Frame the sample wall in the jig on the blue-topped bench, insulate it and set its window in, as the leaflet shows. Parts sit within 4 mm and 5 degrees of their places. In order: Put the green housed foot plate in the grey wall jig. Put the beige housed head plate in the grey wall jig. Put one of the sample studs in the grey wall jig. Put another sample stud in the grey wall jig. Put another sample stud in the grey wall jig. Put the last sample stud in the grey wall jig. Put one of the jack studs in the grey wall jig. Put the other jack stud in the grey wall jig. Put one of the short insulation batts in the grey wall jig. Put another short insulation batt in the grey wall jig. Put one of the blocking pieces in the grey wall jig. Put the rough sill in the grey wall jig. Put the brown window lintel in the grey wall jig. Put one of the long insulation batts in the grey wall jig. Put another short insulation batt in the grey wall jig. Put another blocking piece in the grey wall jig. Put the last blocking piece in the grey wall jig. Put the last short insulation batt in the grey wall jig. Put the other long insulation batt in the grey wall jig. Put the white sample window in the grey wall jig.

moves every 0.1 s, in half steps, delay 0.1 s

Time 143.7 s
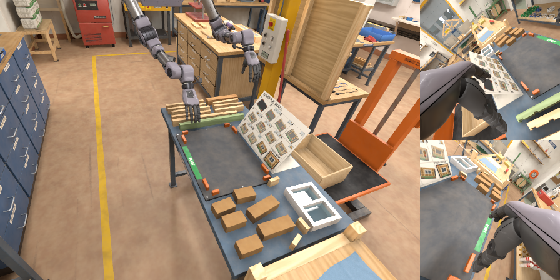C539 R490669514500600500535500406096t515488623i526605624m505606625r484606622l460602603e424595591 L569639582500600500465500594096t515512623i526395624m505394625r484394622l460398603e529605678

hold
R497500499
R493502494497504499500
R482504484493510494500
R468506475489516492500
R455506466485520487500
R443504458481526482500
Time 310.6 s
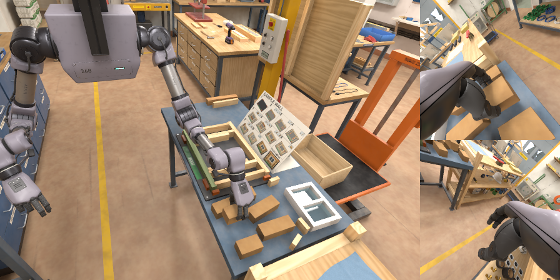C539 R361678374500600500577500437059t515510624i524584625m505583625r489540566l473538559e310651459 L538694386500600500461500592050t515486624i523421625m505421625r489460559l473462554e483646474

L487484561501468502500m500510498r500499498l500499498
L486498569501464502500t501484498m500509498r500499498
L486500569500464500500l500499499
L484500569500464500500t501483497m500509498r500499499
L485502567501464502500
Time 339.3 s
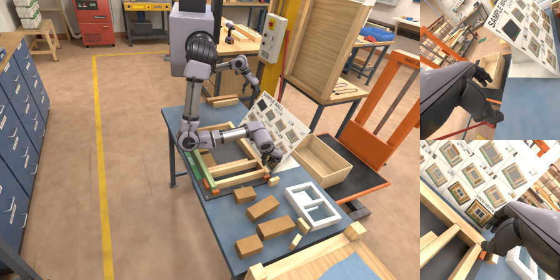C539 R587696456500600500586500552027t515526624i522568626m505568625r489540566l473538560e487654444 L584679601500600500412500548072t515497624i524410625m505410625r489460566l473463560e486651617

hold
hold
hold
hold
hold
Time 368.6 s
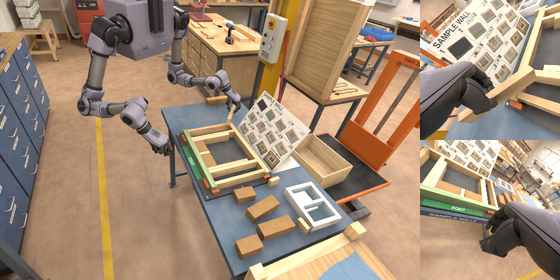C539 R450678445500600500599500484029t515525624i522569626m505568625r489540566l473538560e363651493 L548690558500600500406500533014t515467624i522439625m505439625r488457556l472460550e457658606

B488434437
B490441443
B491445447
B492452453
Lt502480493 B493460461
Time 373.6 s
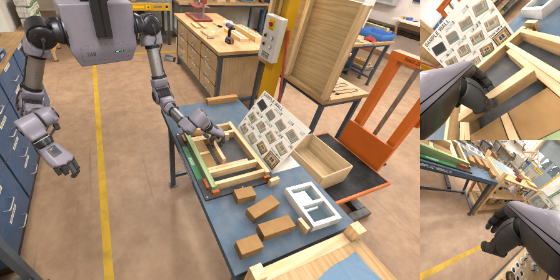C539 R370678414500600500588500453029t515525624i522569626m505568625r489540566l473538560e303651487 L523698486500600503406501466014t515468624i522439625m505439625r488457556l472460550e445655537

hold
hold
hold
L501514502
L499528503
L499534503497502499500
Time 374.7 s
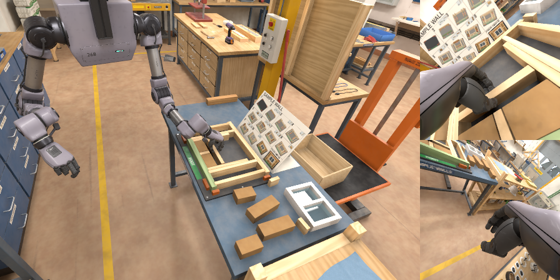C539 R370678414500600500588500453029t515525624i522569626m505568625r489540566l473538560e303651487 L522707486501600501406501467014t515468624i522439625m505439625r488457556l472460550e444655539

hold
L502500499t501490497i500505499m500506498
L502502499t501500500i500501500m500501500
Lt500501500i500499500m500499500
hold
Lt500500499i500499500m500499500
L500500500499498503500i500499500m500499500
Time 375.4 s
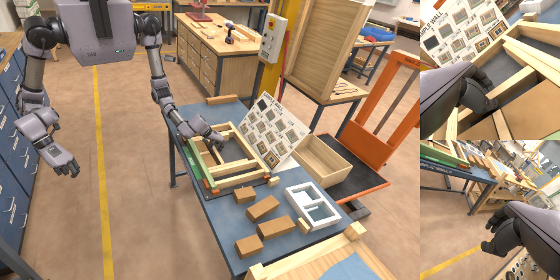C539 R370678414500600500588500453029t515525624i522569626m505568625r489540566l473538560e303651487 L523708486501600501406501467018t515470624i522437625m505438625r488457556l472460550e445655539

L504492503496498515500t500505500i501495500m500494500
L505484502489498529500t500509501i501491500m500490500r500502505l500501504
L504488498486500535500t500511501i501489500m500489500r500503506
L496502497486500537500t500511500i501488500m500490500r500503507l500501504
L492512497487498539500t500510500i501489500m500490500r500501505l500501504
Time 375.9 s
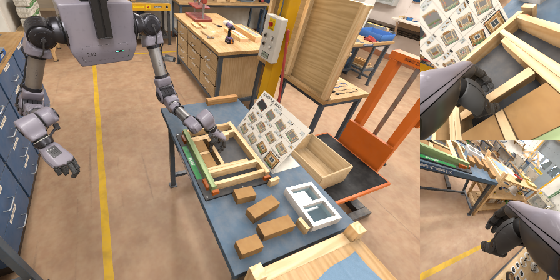C539 R370678414500600500588500453029t515525624i522569626m505568625r489540566l473538560e302651487 L522706486480598493408479467038t515479625i523427625m505426625r489460561l472461554e451654541

L489514496486498537500t500512500i501492500m500492500r500500504l500501504
L484512494489498529500t500515500l500501504
L476510491492500521500t500519500
L467510487t500522501m500499500
L462510485t499526501
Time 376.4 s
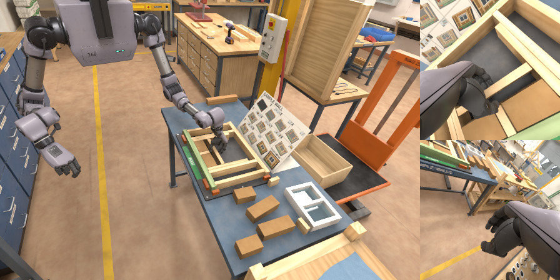C539 R371678414500600500588500453029t515525624i522569626m505568625r489540566l473538560e303651487 L520707485457589484417454469042t516474622i524417625m505417625r489460566l473462559e460652543

L457512485t499531501
L456514485t498537501
Lt498542502
L465514487t497548501
L471504489502500495500t497536499
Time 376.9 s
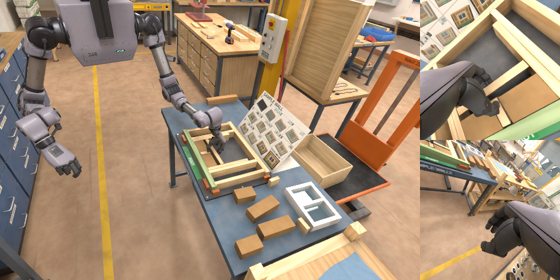C539 R371678414500600500588500453029t515525624i522569626m505568625r489540566l473538560e303651487 L518706484457589483417454468044t517476623i524417625m505417625r489460566l473462559e458653542

L500474500506500484500t499493501
L503446501511500475500t500483503
L495432498512500470500t501483502
L495452498508500479500t501490500
L498484501503500492500
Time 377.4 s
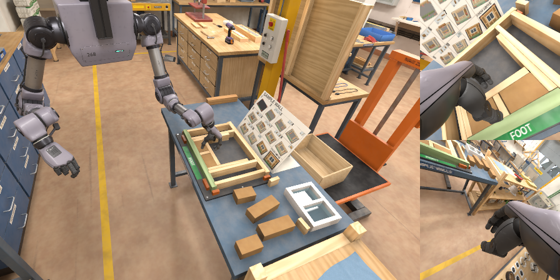C539 R370678414500600500588500453029t515525624i522569626m505568625r489540566l473538560e302651487 L514697482473596489411471466062t515494625i524417625m505416625r489460566l473462559e450654539

L504496503
hold
hold
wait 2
L502502499
hold
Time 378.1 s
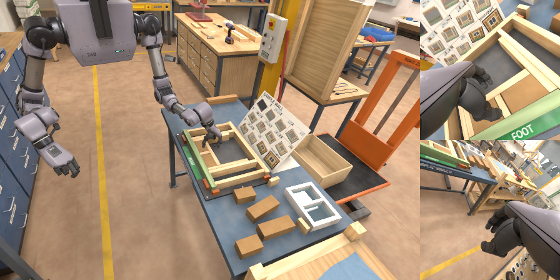C539 R370678414500600500588500453029t515525624i522569626m505568625r489540566l473538560e303651487 L514696483474596490410472466059t515490624i524417625m505416625r489460566l473462559e448655539

hold
hold
L498498501503500492500t500497500i500504500m500504500
L497498499506500484500t500495500i500505500m500505500
L495500498509500476500
L495500498511500471500t500497500
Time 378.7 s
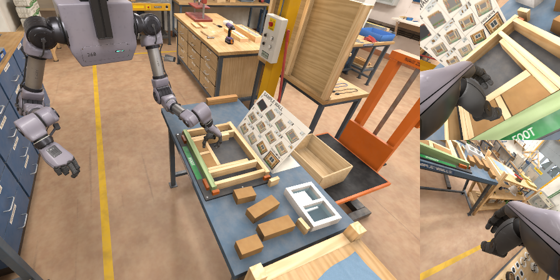C539 R370678414500600500588500453029t515525624i522569626m505568625r489540566l473538560e303651487 L514696483480598492409478465053t515488624i524420625m505420625r489460566l473462559e446655538

L495500498511500473500t500492499i500504500m500504499r500500498l500500498
L495500498510500478500t499500500i500501500m500501500r500500501l500501500
L497500499503500488500t500501500i500499500r500500501
L500500500500500496500i500498500m500498500l500500501
Lt500501500m500499500
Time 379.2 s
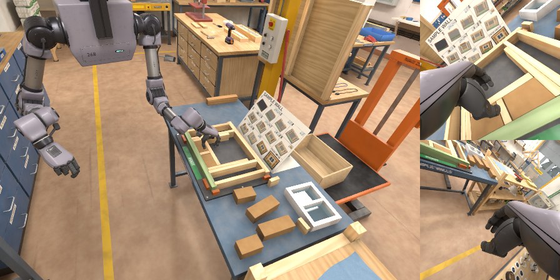C539 R370678414500600500588500453029t515525624i522569626m505568625r489540566l473538560e303651487 L514696483500600500406500465046t515484624i523423625m505423625r489460566l473463559e438655536

hold
hold
B502501504
B504501512
B508501521
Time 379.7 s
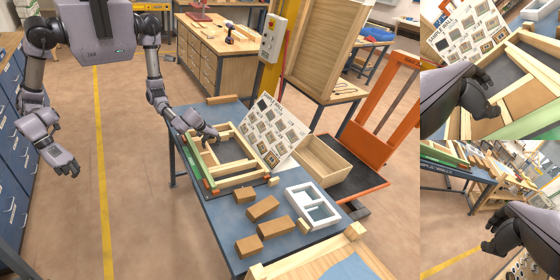C539 R370678414500600500589500454029t515525624i522569626m505568625r489540566l473538560e303651487 L514696483500600500407500464048t515485624i523422625m505422625r489460566l473462559e438655536

B511501529
B514502537
B517503544
B520504551
B522504559
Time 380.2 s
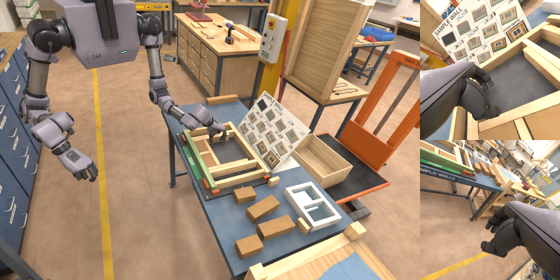C539 R389678409500600500593500464029t515525624i522569626m505568625r489540566l473538560e313651474 L524696494500600500411500454048t515485624i523422625m505422625r489460566l473462559e442655538

B524504565
B526505570
B528505575
B530506579
B531506581
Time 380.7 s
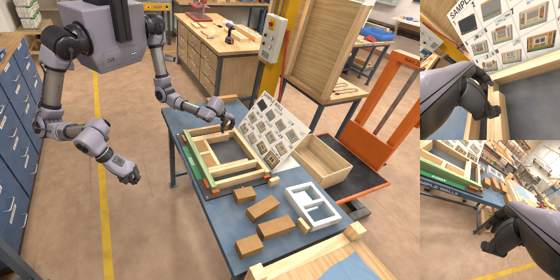C539 R434678406500600500600500490029t515525624i522569626m505568625r489540566l473538560e340651451 L541696525500600500427500432048t515485624i523422625m505422625r489460566l473462559e449655545

B531506583
B531506583
B532506584
B531506583
B531506583
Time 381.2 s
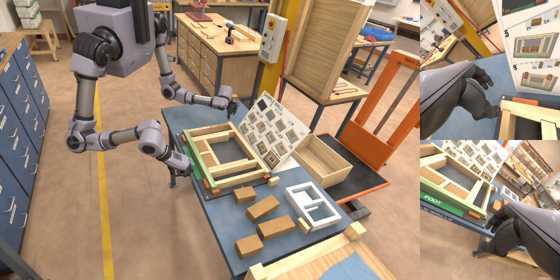C539 R479678416499600500598501518029t515525624i522569626m505568625r489540566l473538560e381651432 L549696559500600499449500414048t515485624i523422625m505422625r489460566l473462559e456655554

B530506579
B529506578
B528506574
B526505568
B523504562
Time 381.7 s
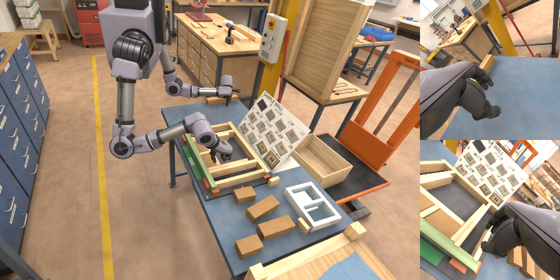C539 R525678442500600500588500548029t515525624i522569626m505568625r489540566l473538560e424651426 L547696601500600500478500402048t515485624i523422625m505422625r489460566l473462559e460655565

B521504557
B520503552
B517502543
B513502536
B510502527
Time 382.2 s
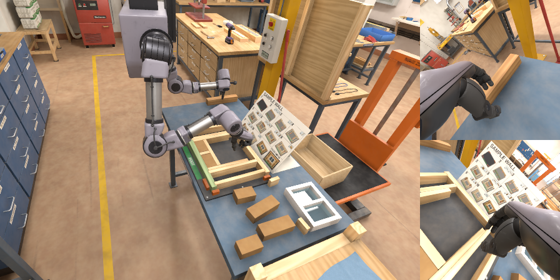C539 R547678463500600500578500563029t515525624i522569626m505568625r489540566l473538560e453651430 L540696623500600500496500400048t515485624i523422625m505422625r489460566l473462559e461655573

B507501519
B504500510
hold
hold
hold
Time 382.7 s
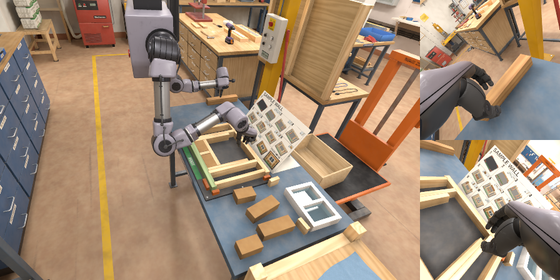C539 R553678471500600500574500568029t515525624i522569626m505568625r489540566l473538560e462651432 L536696630500600500502500400048t515485624i523422625m505422625r489460566l473462559e460655576

hold
L507500510500492500500
L512500521500482500500
L521500535500474500500
L523502540500468500500
